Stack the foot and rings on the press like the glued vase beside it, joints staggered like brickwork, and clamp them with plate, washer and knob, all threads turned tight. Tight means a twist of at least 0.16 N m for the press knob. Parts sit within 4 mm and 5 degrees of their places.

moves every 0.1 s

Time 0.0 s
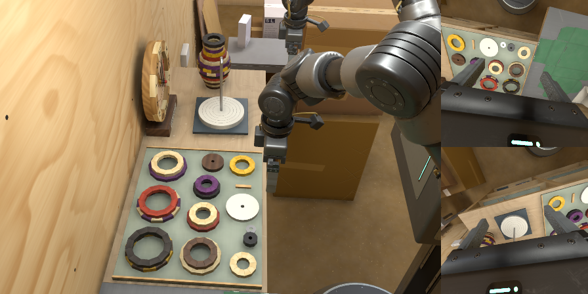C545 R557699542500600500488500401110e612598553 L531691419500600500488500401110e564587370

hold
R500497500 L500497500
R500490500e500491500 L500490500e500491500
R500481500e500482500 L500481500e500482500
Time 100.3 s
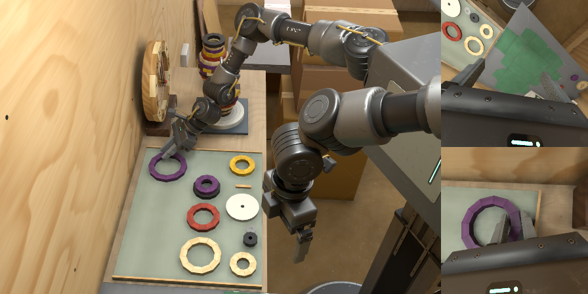C545 R454767507432571482474500597025e529666545 L531677366500600500537500407110e583574339

hold
R500500500
hold
hold
hold
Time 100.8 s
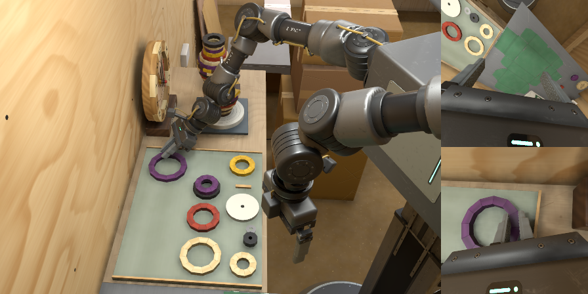C545 R454767507432571482474500597017e529666545 L531677366500600500537500407110e583574339

R500492500
R501481501
R503465505
R508454510
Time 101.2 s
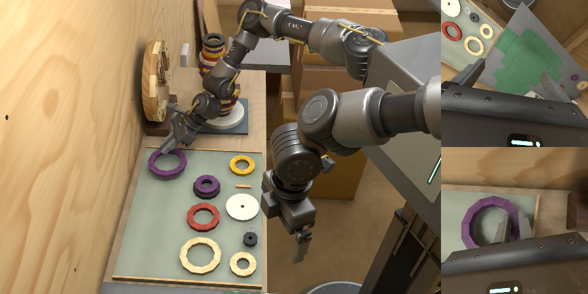C545 R454760508432571482474500597017e532662549 L531677366500600500537500407110e583574339

R514451518
R518453526
R520456531500501500500
R521458533
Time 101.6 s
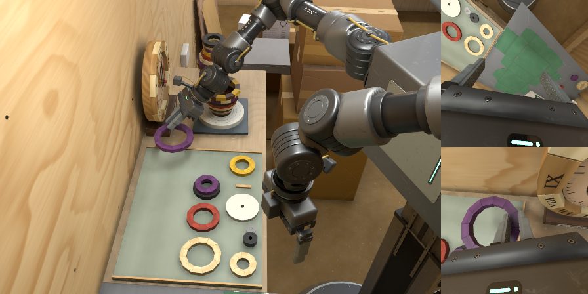C545 R461740518431571482475500597017e549653561 L531677366500600500537500407110e582574339

R522459533
R522458533500501500500
R522458533e549495513
R523458534e547497510
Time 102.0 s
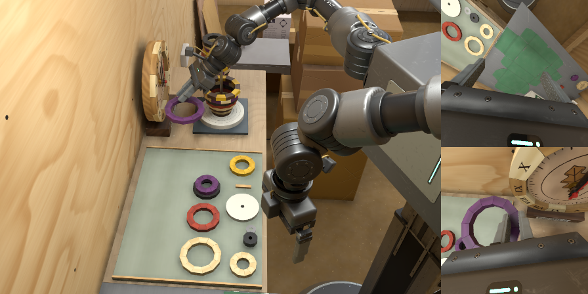C545 R470723531431571483476499597017e570649568 L531677366500600500537500407110e582574339

R522459533499501500500e543497508
R522459534
R523462536500501500500
R525466539
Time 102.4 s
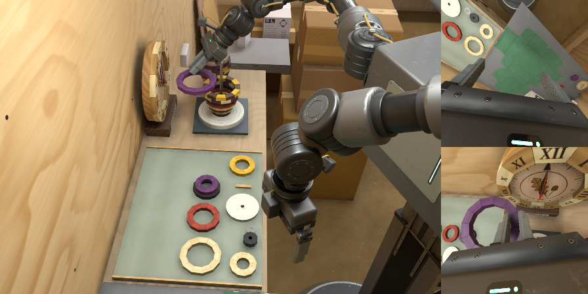C545 R480706546431571484477500597017e588647571 L531677366500600500537500407110e583574339

R527475541e534493499
R530483545e534496498
R530491545e530498497
R528497544
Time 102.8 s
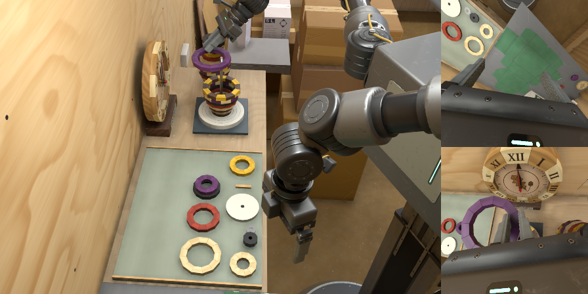C545 R492698564431571484477500597017e602645570 L531677366500600500537500407110e582573339

R522505533
R514509522
R506508510
R502506503
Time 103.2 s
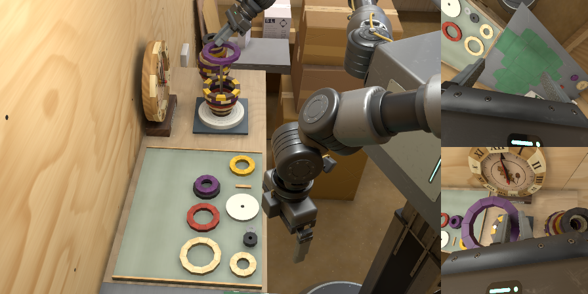C545 R499701574431570484477500597017e607645569 L531677366500600500537500407110e582573339

hold
hold
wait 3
R500499499
hold
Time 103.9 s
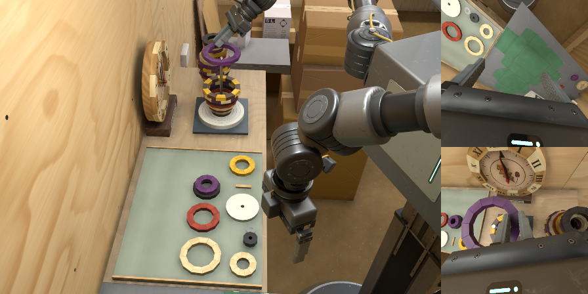C545 R499702574431571484477500597017e607645569 L531677366500600500537500407110e582573339

hold
R500500499
hold
R500501499
R500507500
R500517500
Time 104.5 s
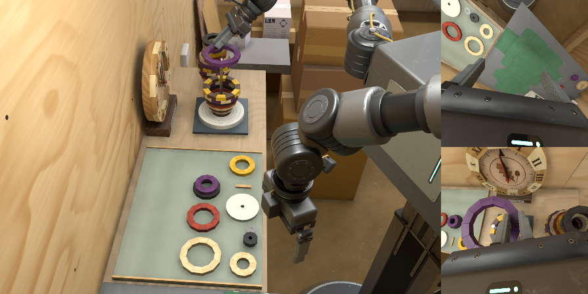C545 R499704574431571484477500597017e607645569 L531677366500600500537500407110e582573339

R500533500
R500545499e496522500
R501551499500501499500e493524501
R501550500e493523500
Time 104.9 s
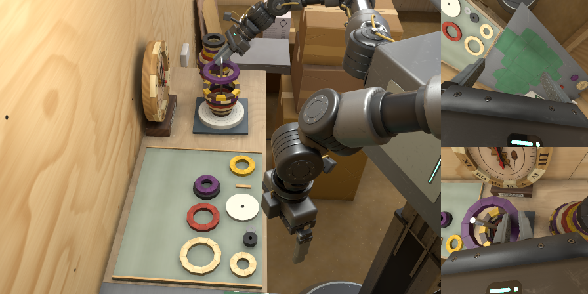C545 R498723574431571484478500598017e605653569 L531677366500600500537500407110e582574339

R501540500500500500500
R500526500
R501514499
R501507499500500500511
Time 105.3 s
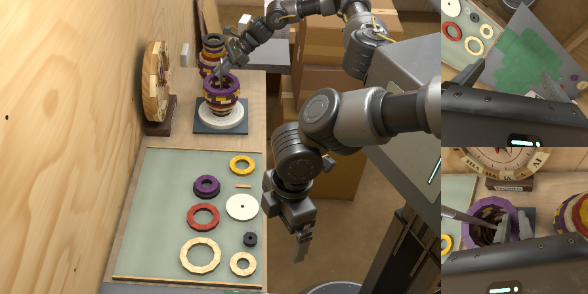C545 R498733574431571484478500597017e603658569 L531677366500600500537500407110e583574339

R501503499
hold
hold
hold
hold
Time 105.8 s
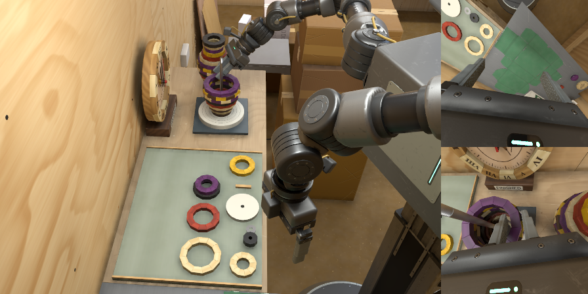C545 R499734574431571484478500597028e602659569 L531677366500600500537500407110e583574339

R506494502
R513486503
R525475505
R531468504500500500497
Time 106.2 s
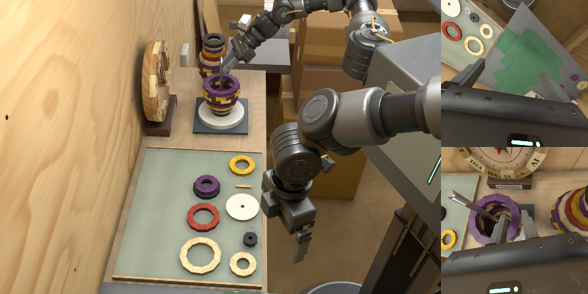C545 R505727576431571484478500597028e608655569 L531677366500600500537500407110e583574339

R530470496e532485494
R521479483500499500500e525491494
R507493466e513500497
R496505453500498500500e503507499
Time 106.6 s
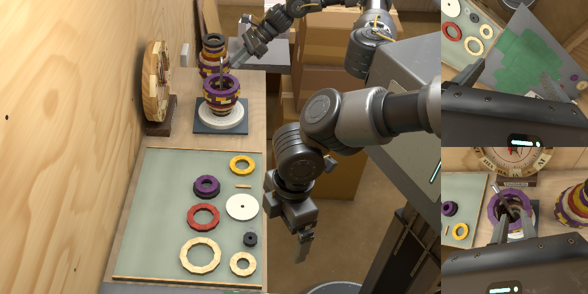C545 R512720566431571484477500597025e619651566 L531677366500600500537500407110e582573339

R490511445e495511501
R490512444500498500500e491513502
R491511444500498500500
R491510444500498500500
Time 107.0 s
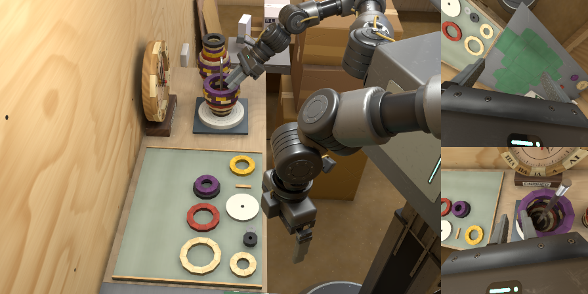C545 R508725543432571483474499597025e615656567 L531677366500600500537500407110e582573339

R491511443499498500500
R491512443499498500500e470514504
R490511444500498500500e464514504
R491511445500498500500e458512503
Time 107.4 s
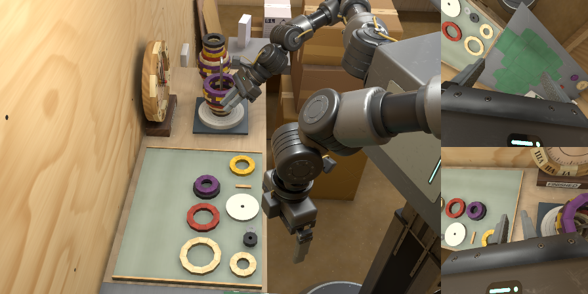C545 R504729519432571481472499596025e603661569 L531677366500600500537500407110e582574339

R491511444e450512501
R491511444499498500500e443507499
R492509452500498500500e439496497
R493507462e432478493
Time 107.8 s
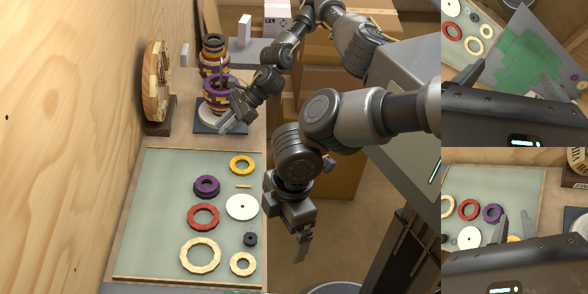C545 R501734498432571479470499595025e579663569 L531677366500600500537500407110e583574339

R494506465500499500500e424471486
R494509458500498500500
R492511449500498500500e411496460
R491511444500498500500e422511454
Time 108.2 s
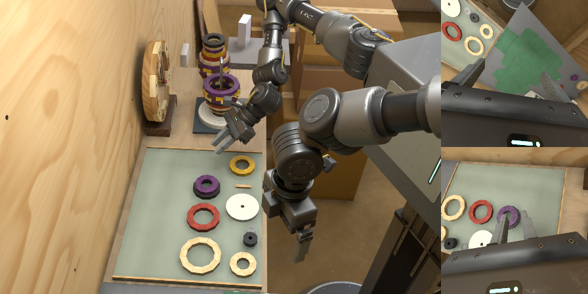C545 R498738480433571478468499595025e545655558 L531677366500600500537500407110e583574339

R492512442499498500500e439522454
R491510443e450524454
R491510444499499500500e455520452
R492510445500498500500e454510445
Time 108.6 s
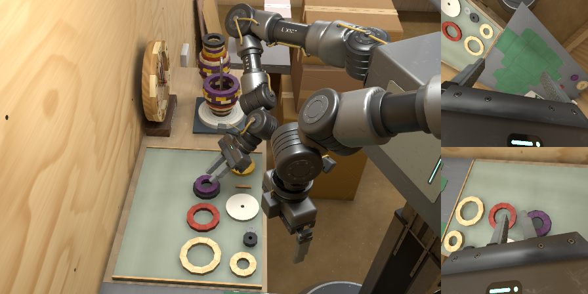C545 R494743456434571476466500594025e521664539 L531677366500600500537500407110e582574339

R492511447500498500500e452500434
R492510449500498500500e452490420
R491510450e457490411
R490514453501499500500e471500421
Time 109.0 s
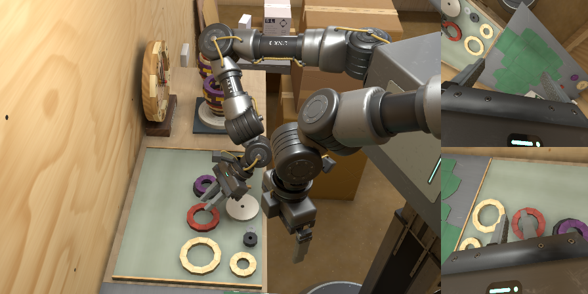C545 R490747434434570473463500593025e502663507 L531677366500600500537500407110e583574339

R488523458e485511442
R489529468e494515463
R491527481e498514480
R494521492e501513495
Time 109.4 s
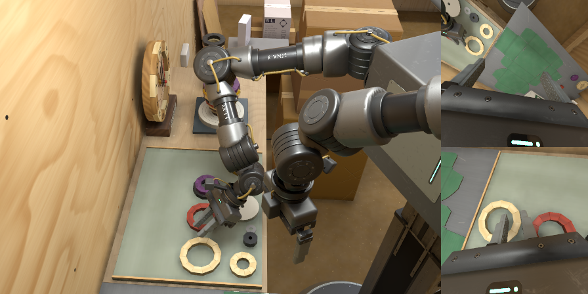C545 R486757422434571474463499593025e499668489 L531677366500600500537500407110e582573339

R497513498e501510503
R498506500499499500500e502504506
R500502500
hold
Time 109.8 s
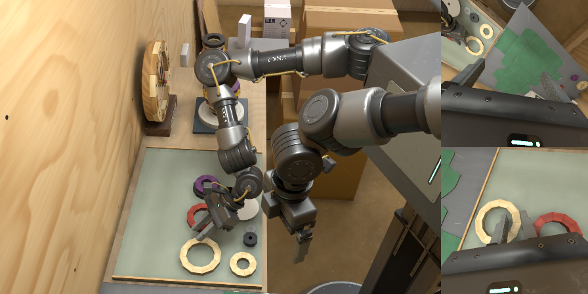C545 R485760422434570473462500593025e500670490 L531677366500600500537500407110e582574339

hold
hold
hold
R497506499
R494512497e502508497
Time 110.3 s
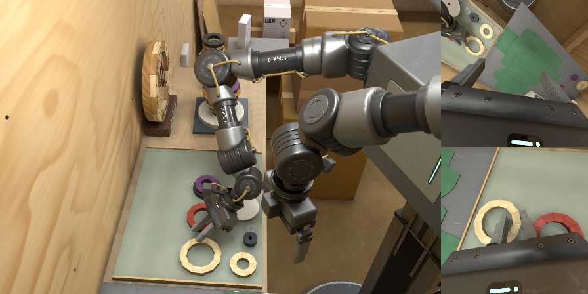C545 R484761422434571473462500593025e500670490 L531677366500600500537500407110e583574339

R494516497e504514501
R495516498
R497511499
R498506499500500500500e503508501
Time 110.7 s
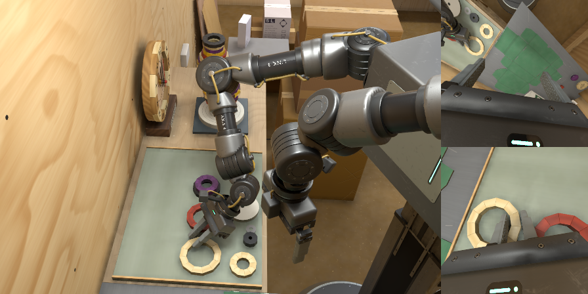C545 R482767421435571473462500593025e501675489 L531677366500600500537500407110e582574339

hold
hold
hold
R500500500500500500475
hold
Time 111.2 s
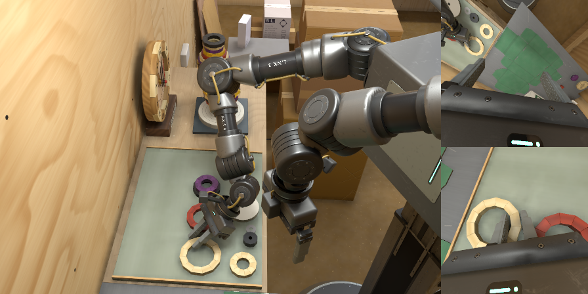C545 R482767421435571473462500593025e501676490 L531677366500600500537500407110e582574339

hold
hold
hold
hold
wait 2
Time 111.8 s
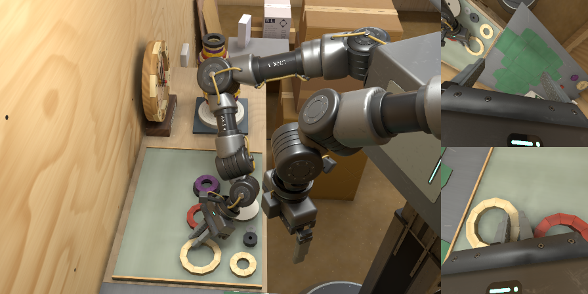C545 R482767421434571473462500593017e501676490 L531677366500600500537500407110e582574339

R501492501
R501482503
R501472514
R503467527
